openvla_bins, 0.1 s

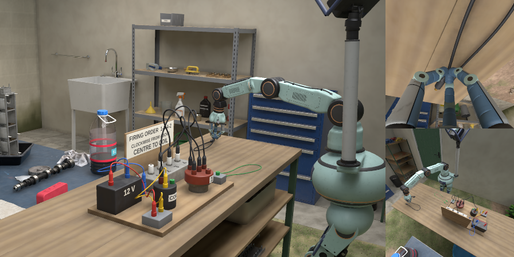R 127 43 2380, -11 92 37, -85 -28 45, 0, tips 0 -12 148, 5 2 149, -4 1 148. Base. Camera 1491, 3 -97 -24

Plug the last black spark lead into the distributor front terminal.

129 113 121 126 134 139 110 128 128 128 128 128 128 128 128 128 128 128 128
